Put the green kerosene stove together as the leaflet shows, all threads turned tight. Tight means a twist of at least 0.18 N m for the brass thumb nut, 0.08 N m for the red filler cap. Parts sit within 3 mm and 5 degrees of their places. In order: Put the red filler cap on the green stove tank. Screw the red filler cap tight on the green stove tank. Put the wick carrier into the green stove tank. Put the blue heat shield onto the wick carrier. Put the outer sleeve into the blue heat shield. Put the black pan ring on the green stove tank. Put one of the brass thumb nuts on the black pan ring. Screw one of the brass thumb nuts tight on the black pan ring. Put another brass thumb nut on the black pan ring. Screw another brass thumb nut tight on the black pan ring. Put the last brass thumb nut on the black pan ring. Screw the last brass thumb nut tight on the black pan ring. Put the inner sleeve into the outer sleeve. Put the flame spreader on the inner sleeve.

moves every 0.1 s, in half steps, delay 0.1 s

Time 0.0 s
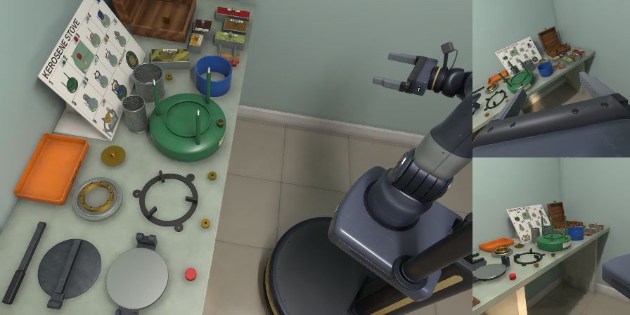C557 R621676448421530553555500583110e636597370

hold
R500506500
R500518500e500518500
R500534500e498536498
R500546500e502544502
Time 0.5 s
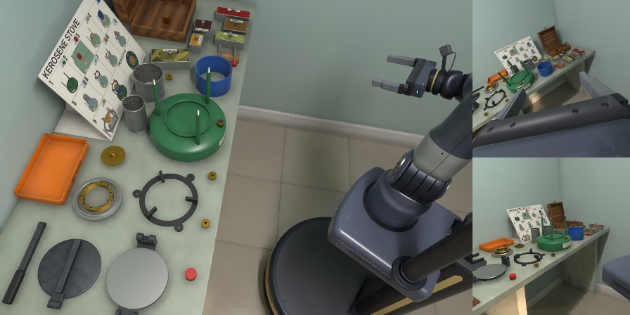C557 R621680448421530553556500583110e636598370

R500552502e507542509
R500544502e503540505
R500538500e498540498
R500534500e495540491
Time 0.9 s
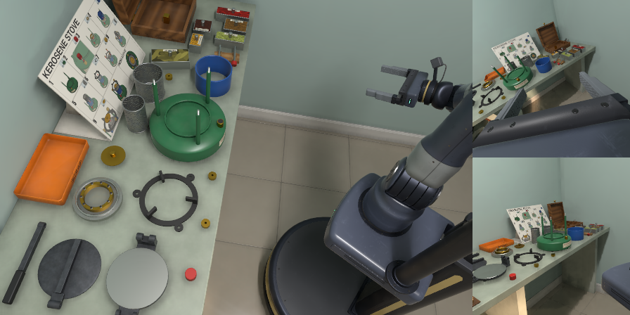C557 R621690448421529553555500583110e637608371

R500520500e492532488
hold
hold
hold
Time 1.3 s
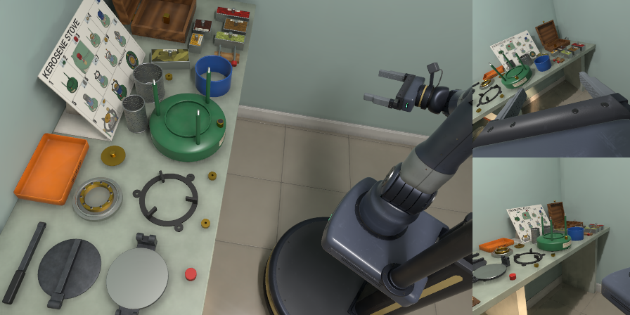C557 R621693448421530553556499583110e636614369

hold
hold
B502502503
B508508512
B516516524
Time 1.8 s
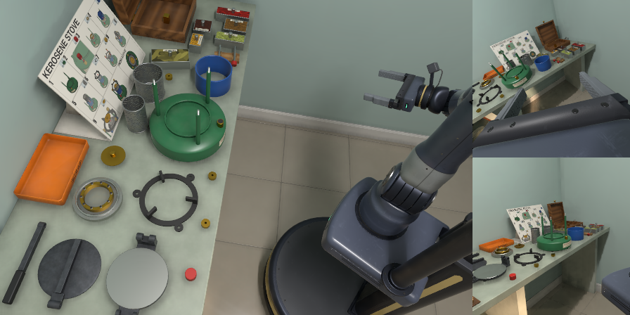C557 R620693448420529553555500583110e635614370

B524525537
B531533548
B536539556
B539543562
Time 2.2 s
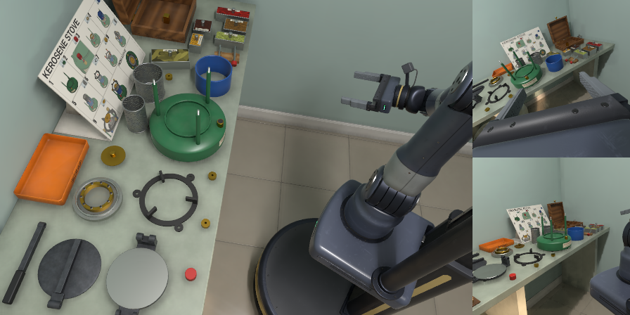C557 R597693442415529544546500589110e620614366

B541546566
B543547567
B543547568
B541544565
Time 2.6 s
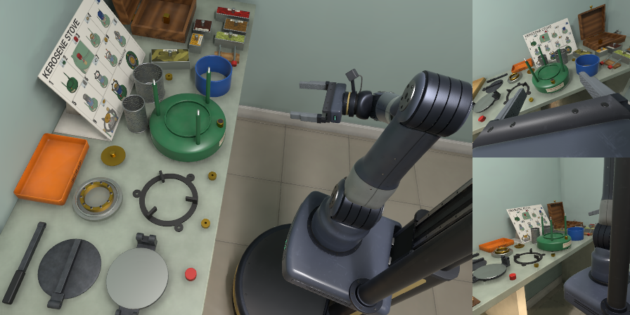C557 R555693425408530527528500596110e593614355

B537540559
B531534550
R502500500 B525527539
B518518527
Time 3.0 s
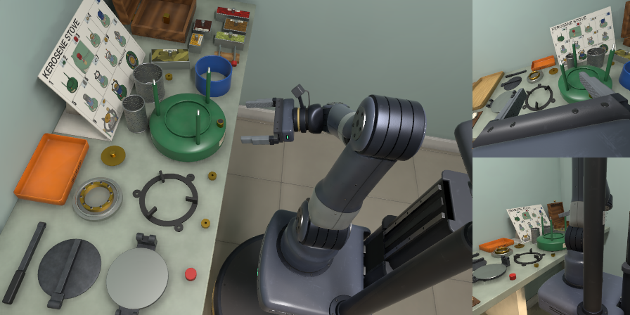C557 R521693403405530510510499599110e571614341

B509508513
hold
hold
hold
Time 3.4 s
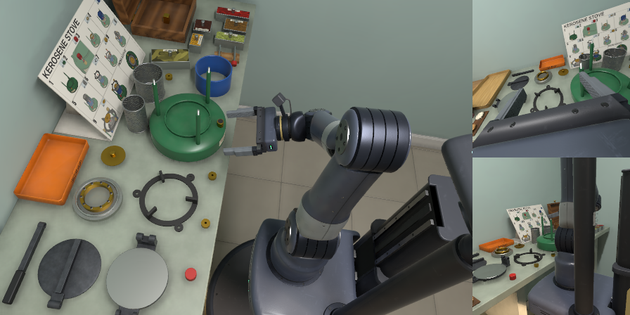C557 R512694396405530505505499600110e565614337

hold
R498498500
R498488498502500498500
R495482493511496496495
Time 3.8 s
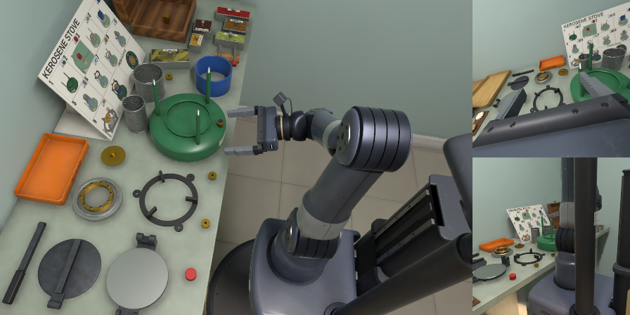C557 R512693396405530505505499600110e565614337

R477498478539484484500
R462520463567474475490
R455534452578464468500
R456540450581460467484
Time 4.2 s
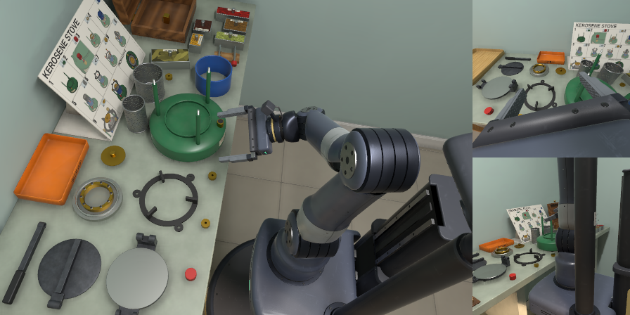C557 R506694390409541505489465593109e565614327

R456544450580454469500
R457546452576450468494
R455546452572444467500
R458544450570442467494
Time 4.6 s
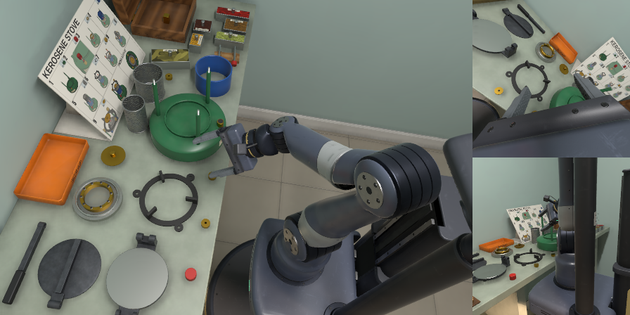C557 R496704379420559504450428548090e571615319

R462544451568438469500
R468542448562434468495
R475544445558430467500
R481542444556428469495
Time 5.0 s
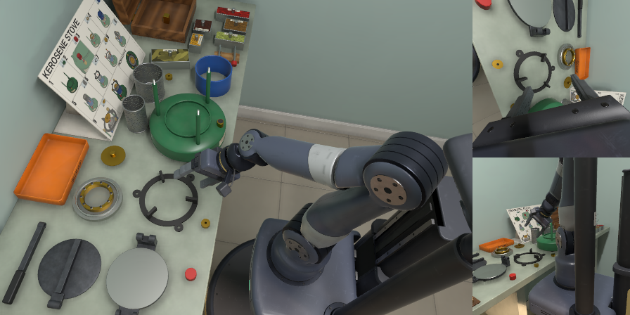C557 R488713368435576503425436481079e575615323

R489540443552426470500
R496540440545422471495
R504540438541418470500
R511540435537416470495
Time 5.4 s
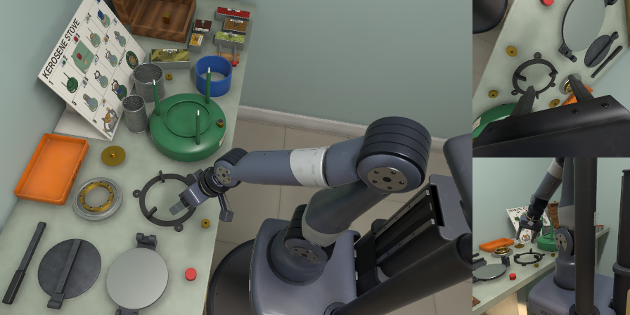C557 R486722355452588502443471423069e572614330

R513538433533416471500
R515538434529414470495
R517538434523412469500
R517538432519410471495
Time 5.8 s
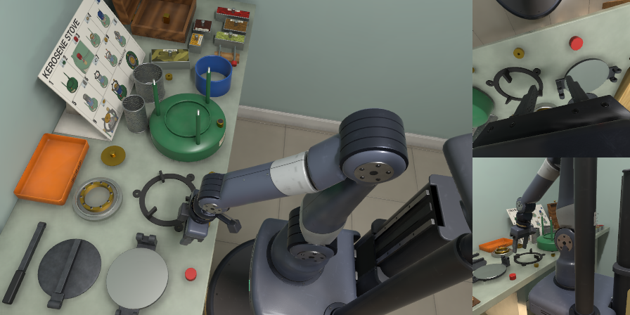C557 R488731340472596502500502400059e564614333

R517538432513410472500
R519540434509412471496
R515548444504422476500
R512554455499440482500
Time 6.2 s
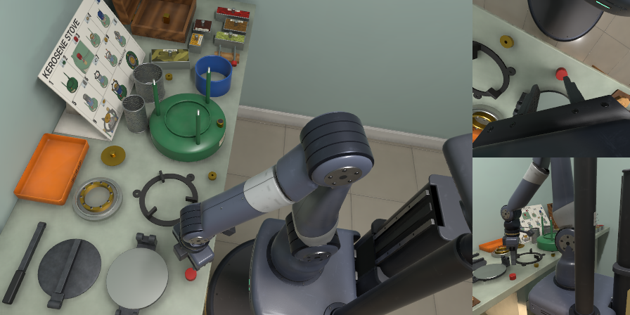C557 R492740325493600501563505423050e550615332

R508548475498466488500
R504534490499486496500
R500514500
R502504502
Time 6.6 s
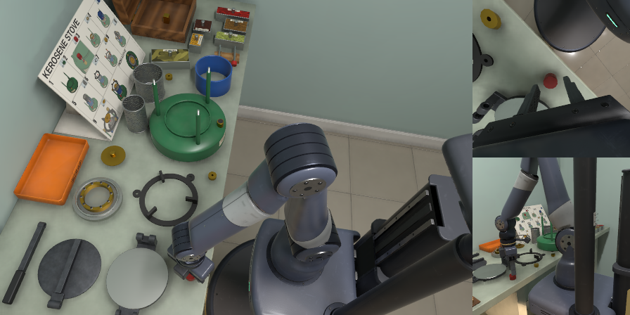C557 R493749320500600500580500439050e536619328

R502500502500502500500
hold
R500498500
R500500500500500500497
R498512500500500502500
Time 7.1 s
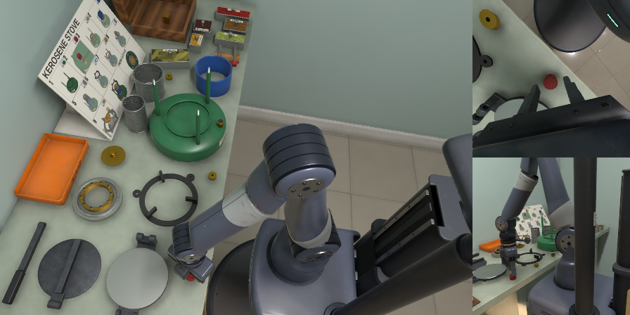C557 R493749321500600500579500439050e536619328

R494524499499502504497
R496530499
R500528502500500500497
R502518502500500500500
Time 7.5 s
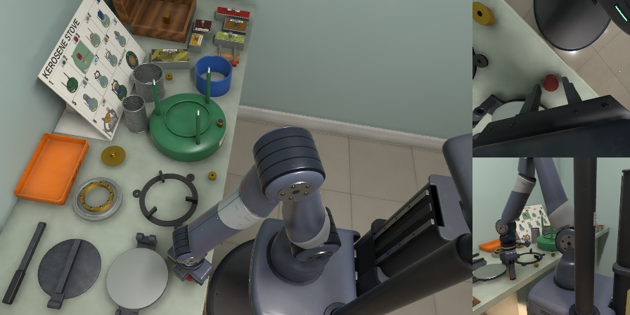C557 R492754320499600500579501438044e531621327

R500504502500500500497
hold
R500500500500500500497
R502500500
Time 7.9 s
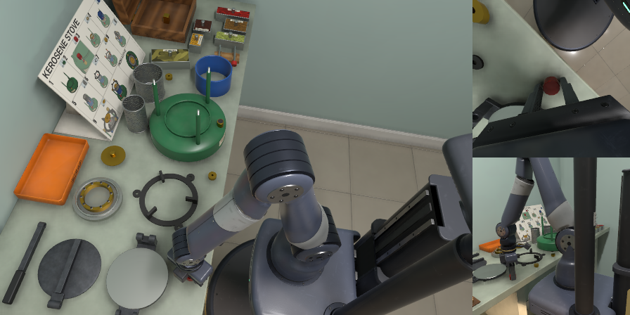C557 R492756320499600500579501438038e528622327

R502500500500500500497
hold
R500498502500500500497
hold
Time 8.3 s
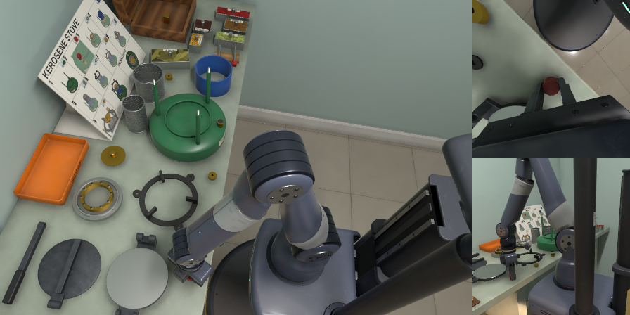C557 R492756320499600500579501438032e528622327

hold
R502500500
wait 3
R500486502
R501470504500498500500
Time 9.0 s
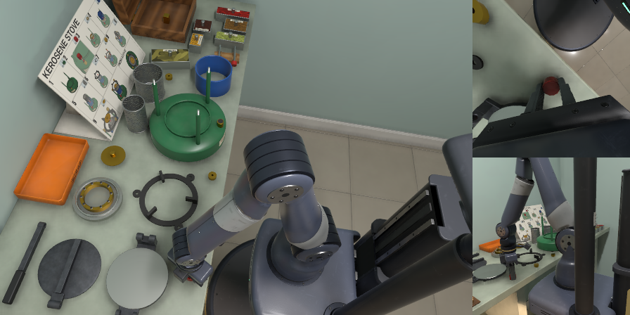C557 R492756320499600500579501438031e528622327

R503446517500492502500
R507432534500488500500
R510434562500484500500
R512448587500482500500
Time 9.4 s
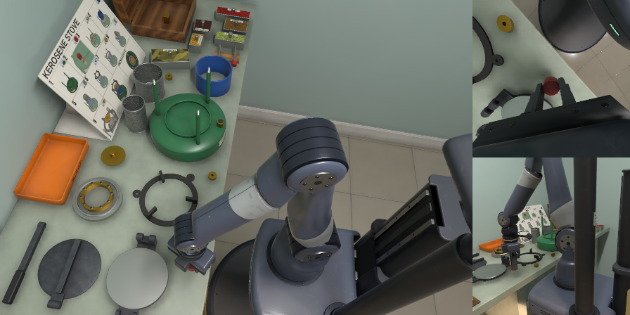C557 R493744326499600500583501444031e540617330

R514460600500480500500
R515466602500480500500
R515466604500480498500
R515466604502480498500
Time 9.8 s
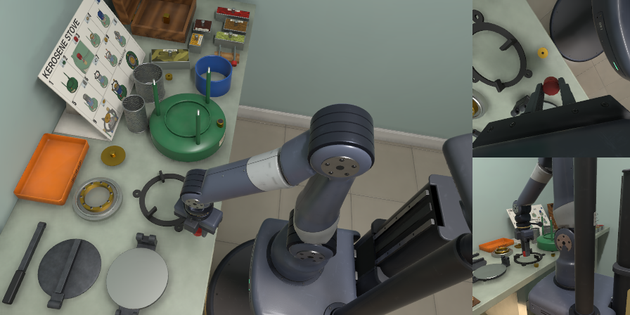C557 R496735348499600500590501457031e552615335

R515468604502480500500
R515468606502480500500
R515468604502480498500
R515466606502480498500
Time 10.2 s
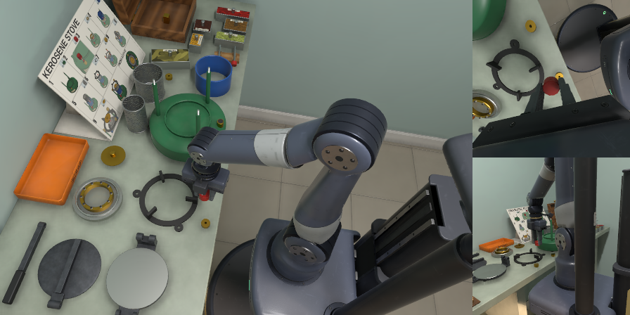C557 R500727371499600500596501471031e556614338

R515468606502480500500
R515468604502480500500
R515468606502480498500
R515468606502480498500
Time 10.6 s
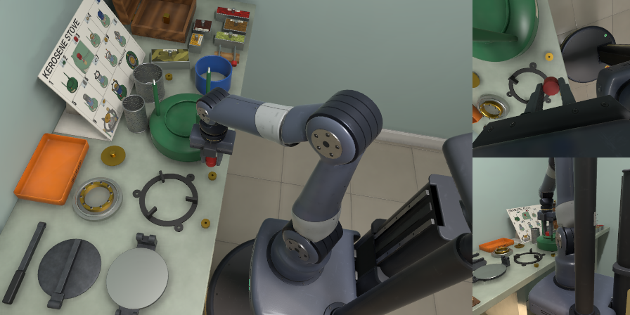C557 R503719393499600501599501485031e555615343

R514468608500480500500
R515468606500480500500
R513470604502480500500
R513476604502480498500
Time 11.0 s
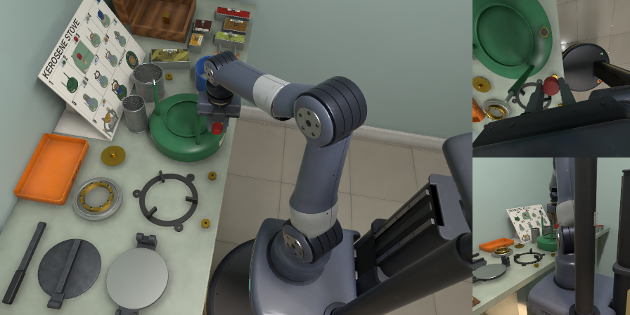C557 R507712416499600500600501500031e551617352

R514504600502476498500
R512536587500474500500
R509564558500476500500
R504578527502482500500
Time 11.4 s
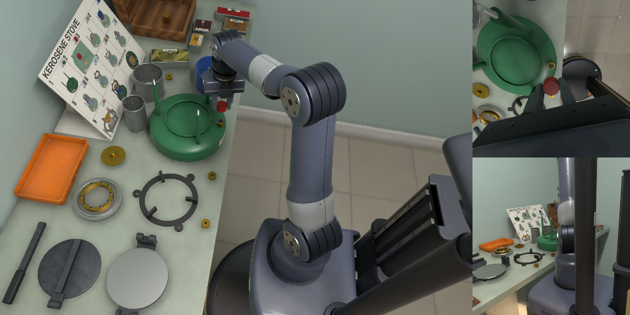C557 R510715436500600500598500518031e547622366

R501562506502488500500
R502540498502494500500
R500518498
R500504498
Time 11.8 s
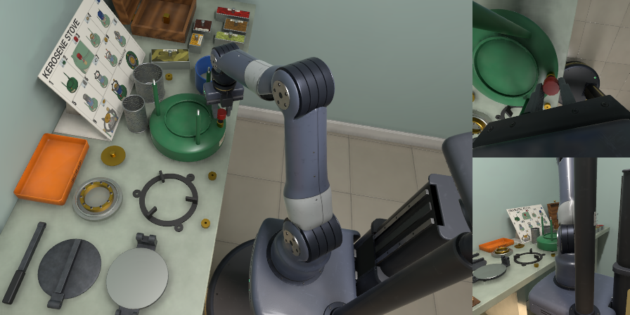C557 R510727438500600501596500526031e544626373

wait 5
R500498498
hold
hold
hold
R500504500
R500510500
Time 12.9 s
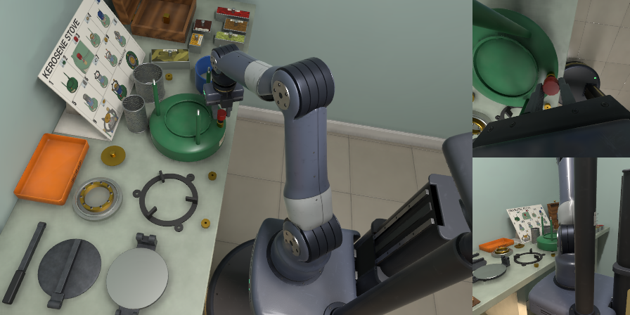C557 R510727438500600501597500526031e544626373

R500518500500498500500
R500522500
R500522500
R500518500
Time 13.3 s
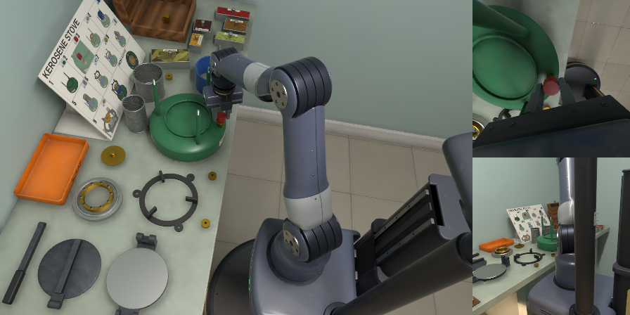C557 R510731438500600501596500527031e543627375

R500516498
R500512498
hold
hold
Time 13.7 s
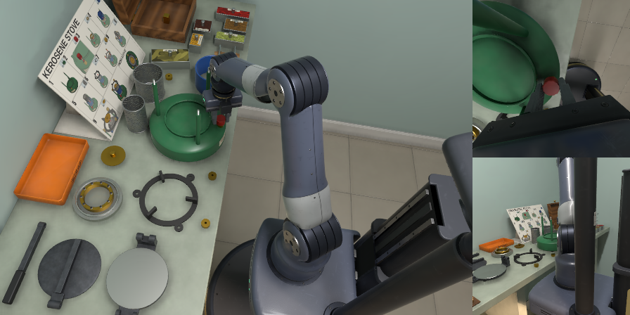C557 R510735438500600501596500527031e542628377

R500500500
hold
R500500500500508500500
R500500500500550500500
R500500500502594500500
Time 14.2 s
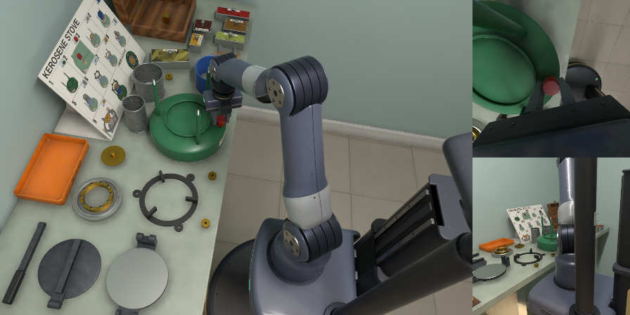C557 R510735438500600501597500525031e542628377

R500500500502614500500
R500500500500618502500
R500500500500620502500
R500500500500620500500
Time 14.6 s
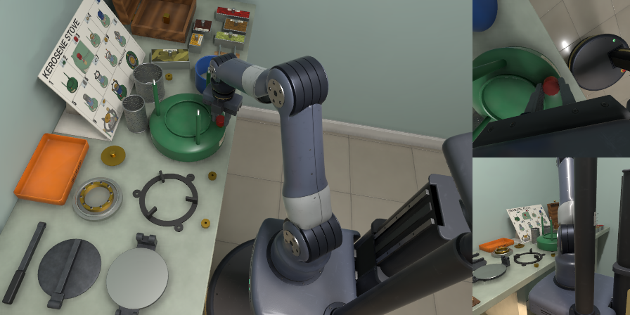C557 R510735438500600502586501448031e542628377

R502500500500620500500
R502500500500616500500
R500500500500618500500
R500500500500616500500
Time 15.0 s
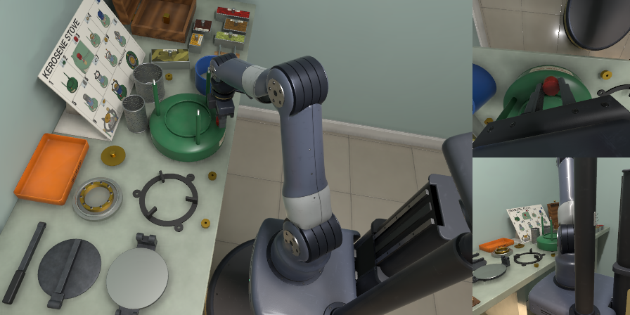C557 R510735438500600502512502401031e542628377

R500500500500620500500
R500500500500620500500
R500498500500616500500
R500498500500618500500
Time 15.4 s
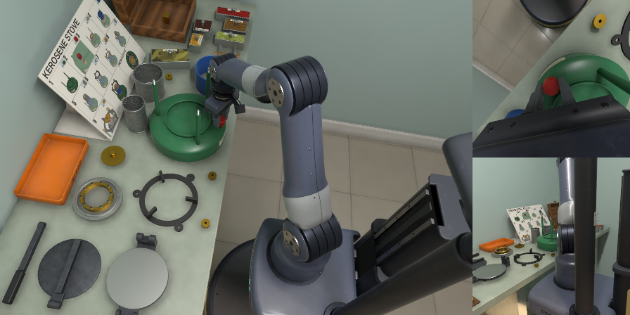C557 R510735438500600502430501429031e542629377

R500498500502618500500
R500498500502600500509
R500498500500520500500
R500498500500432500500
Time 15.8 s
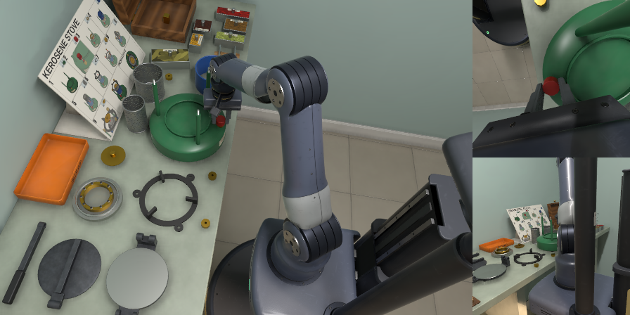C557 R510735438500600502400500504032e542628377

R502500498500388500500
R502500498500382500500
R500500498500382500500
R500498498500380500500
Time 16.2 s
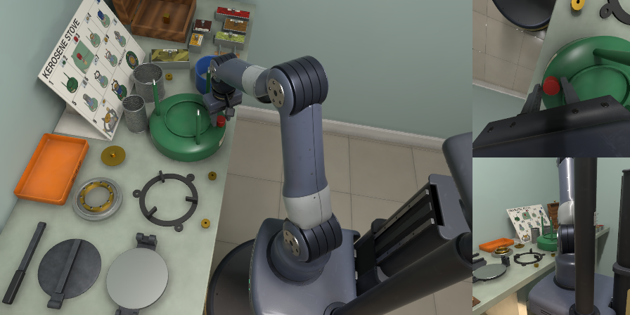C557 R510735438500600502419501441040e542628377

R500498500500382500500
R500500500500382500500
R500500498500382500500
R500498498500380500500
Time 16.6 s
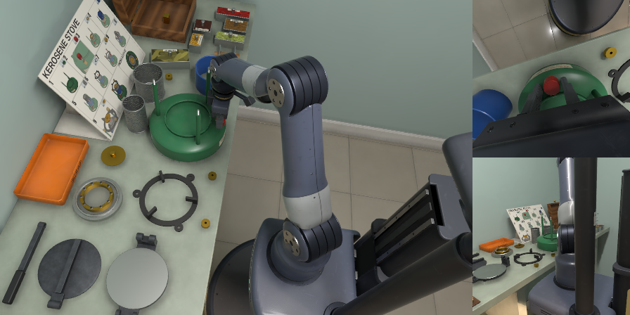C557 R509735439499600501496501400040e542628377

R500498500502382500500
R500500500502382500500
R502500498500382498500
R502498498500380498497
